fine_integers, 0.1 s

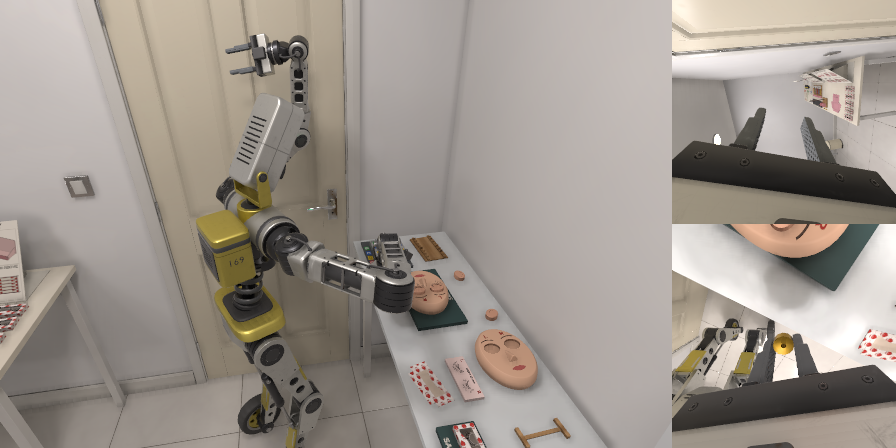R 324 -281 109, 0 0 -100, 27 -96 0, 26. L 125 243 785, -81 57 -15, -6 -33 -94, 50. Base. Camera -330 -1014 960, 47 73 -51, 83 -56 -3
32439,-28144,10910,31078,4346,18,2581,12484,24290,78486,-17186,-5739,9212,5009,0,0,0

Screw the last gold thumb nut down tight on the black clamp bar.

32480,-28330,10862,31100,4343,-7,1802,12800,24108,78493,-17158,-5728,9227,5009,33,20,92
